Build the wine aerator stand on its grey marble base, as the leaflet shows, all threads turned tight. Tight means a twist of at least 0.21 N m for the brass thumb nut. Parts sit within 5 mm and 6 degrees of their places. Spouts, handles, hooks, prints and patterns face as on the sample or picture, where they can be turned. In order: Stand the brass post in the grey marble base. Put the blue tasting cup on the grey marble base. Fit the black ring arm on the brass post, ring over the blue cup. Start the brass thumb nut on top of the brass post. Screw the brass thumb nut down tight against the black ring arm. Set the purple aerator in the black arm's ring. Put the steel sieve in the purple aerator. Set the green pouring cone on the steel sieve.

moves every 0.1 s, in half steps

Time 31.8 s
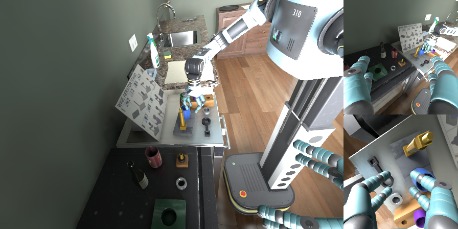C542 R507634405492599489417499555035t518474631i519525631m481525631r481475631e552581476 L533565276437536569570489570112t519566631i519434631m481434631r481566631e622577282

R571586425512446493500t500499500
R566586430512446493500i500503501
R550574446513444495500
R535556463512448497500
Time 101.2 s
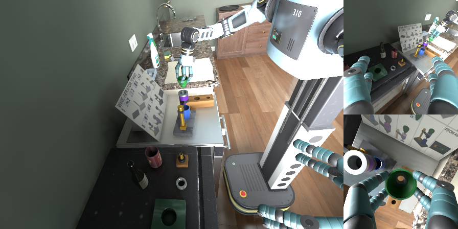C542 R496610445473596490465500594042t519471630i519529631m481530631r481470631e564571500 L533565277437536569570489570112t519566631i519434631m481434631r481566631e622577282

R497420395500482500500
R497440386498482499500
R498470397498482499500
R498504424500484500500
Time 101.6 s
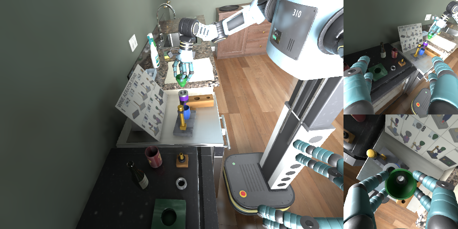C542 R495597424475596487454500589042t519471630i519529631m481530631r481470631e552571488 L533565276437536569570489570112t519566631i519434631m481434631r481566631e622577282

R500522458500486500500
R501520483
hold
hold
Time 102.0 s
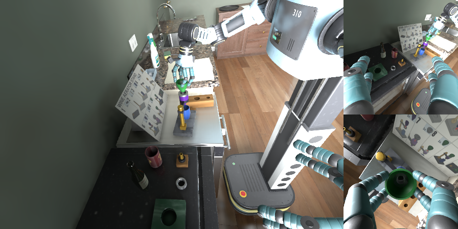C542 R494600419476596486448500586042t519471630i519529631m481530631r481470631e550573484 L533565277437536569570489570112t519566631i519434631m481434631r481566631e622577282

hold
hold
R502506501
R502512501
